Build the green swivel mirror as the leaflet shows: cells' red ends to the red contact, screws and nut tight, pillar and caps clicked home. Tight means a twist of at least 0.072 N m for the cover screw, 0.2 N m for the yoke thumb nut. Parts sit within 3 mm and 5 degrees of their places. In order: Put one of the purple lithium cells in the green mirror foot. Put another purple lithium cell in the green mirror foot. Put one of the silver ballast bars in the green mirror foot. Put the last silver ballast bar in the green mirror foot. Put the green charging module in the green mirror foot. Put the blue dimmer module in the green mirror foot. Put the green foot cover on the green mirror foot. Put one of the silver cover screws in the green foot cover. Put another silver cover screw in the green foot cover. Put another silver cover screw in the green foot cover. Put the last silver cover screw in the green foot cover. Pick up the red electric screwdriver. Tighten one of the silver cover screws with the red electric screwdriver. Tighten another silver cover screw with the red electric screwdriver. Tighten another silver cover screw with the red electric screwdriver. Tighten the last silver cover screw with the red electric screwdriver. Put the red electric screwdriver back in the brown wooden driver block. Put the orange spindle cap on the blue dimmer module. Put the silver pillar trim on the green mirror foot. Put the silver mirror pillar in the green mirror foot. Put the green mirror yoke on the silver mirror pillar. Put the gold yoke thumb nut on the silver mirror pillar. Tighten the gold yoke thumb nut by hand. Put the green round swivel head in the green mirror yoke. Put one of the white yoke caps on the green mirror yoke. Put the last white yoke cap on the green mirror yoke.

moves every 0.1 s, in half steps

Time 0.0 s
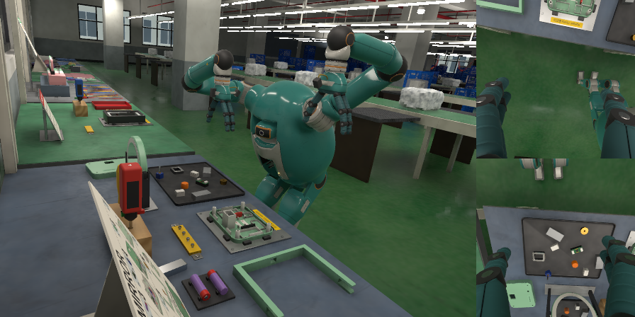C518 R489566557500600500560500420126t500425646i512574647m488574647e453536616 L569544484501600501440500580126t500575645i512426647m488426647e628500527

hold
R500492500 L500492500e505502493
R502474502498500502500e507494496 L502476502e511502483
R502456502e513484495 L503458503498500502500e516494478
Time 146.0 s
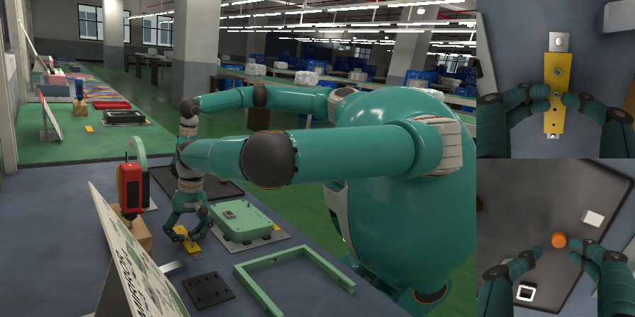C518 R464606516500600500439500421036t500473646i512527647m488526647e524538560 L479619432500600500413500450012t500515629i512486630m488486630e516538370

hold
Lt500495500i500504500m500504500
Li500505500
Lt500495500m500505500
Lt500496500i500505500m500505500
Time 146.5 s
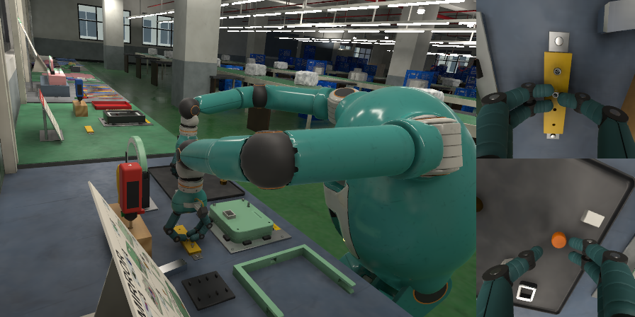C518 R464606516500600500439500421036t500473646i512527647m488526647e524538560 L479619432500600500413500450004t500511629i512490630m488490630e516539370

Lt500502500i500500501m500505500
Lt500502500i500499500m500505500
Lt500499499i500501499m500500499
Lt500497498m500499499
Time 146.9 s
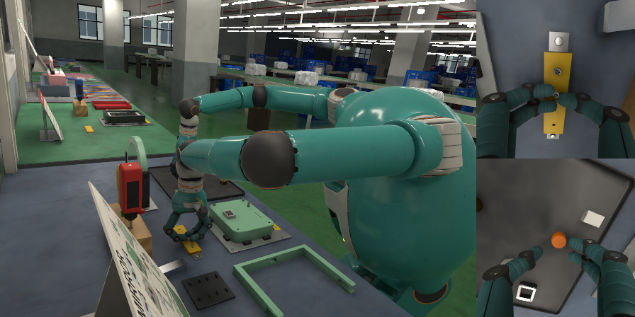C518 R464606516500600500439500421036t500473646i512527647m488526647e524538560 L479619432500600500413500450002t500511629i512490630m488494630e516539370

Lt500497499i500502500
Li500503499
hold
hold
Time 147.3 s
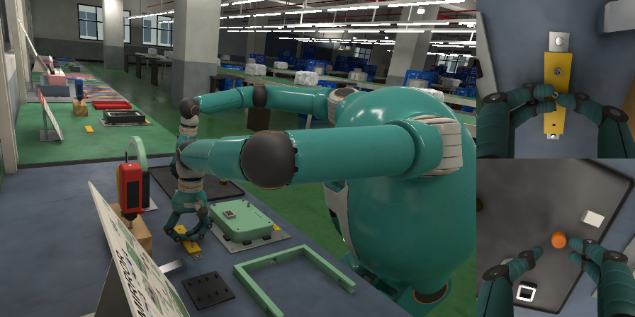C518 R464606516500600500439500421036t500473646i512527647m488526647e524538560 L479619432500600500413500450001t500510629i512491630m488493629e516539370

L500482500
L504464501
L526450505
L553448509498502500500
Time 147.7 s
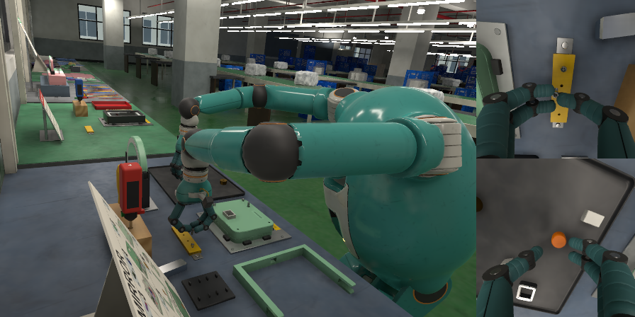C518 R464606516500600500439500421036t500473646i512527647m488526647e524538560 L483610432500600500413500450001t500510629i512491630m488493629e516535368

L581454516
L600464518500500500500
L599474516e507476486
L589486516e503482495
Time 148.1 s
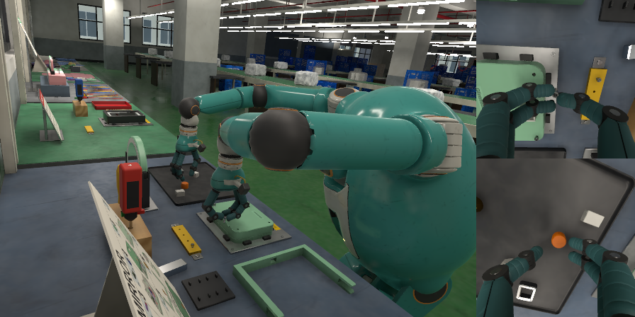C518 R464606516500600500439500421036t500473646i512527647m488526647e524538560 L503603436499600500413499451001t500510629i512491630m488493629e518529364

L562506511
L532524506
L511518502
L504506501
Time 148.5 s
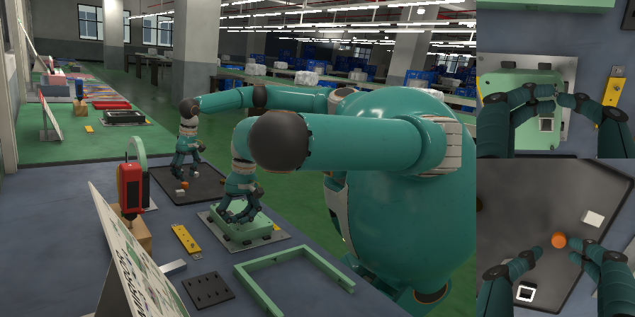C518 R464606516500600500439500421036t500473646i512527647m488526647e524538560 L510606437499600500413499451001t500510629i512491630m488493629e518530365

hold
hold
L502504498
L503508497
